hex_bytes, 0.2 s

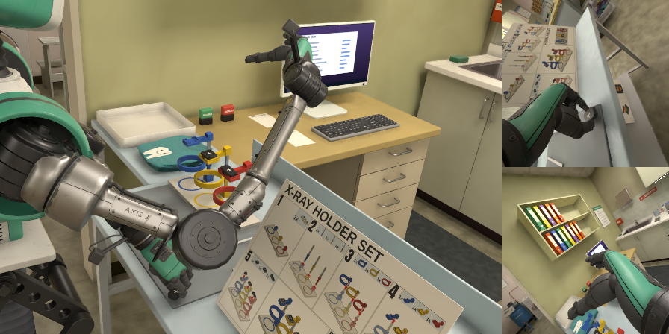R 61 261 1087, -65 16 75, 69 -28 66, 96, tips 15 -12 123, 21 106 124, 4 106 125, -13 107 122, -28 104 102. L -106 761 876, 23 93 27, -79 2 61, 10, tips 15 -28 124, 15 -62 125, 6 -44 68, -10 -41 61, -21 -40 55. Base. Camera 1614, 3 45 89, 100 -8 0

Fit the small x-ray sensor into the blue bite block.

8008008008008008000008008008008008008008008008008008008008008008007248416A781F7F8815FF07FC8138088008008008008008008017F77F3800800800800800800
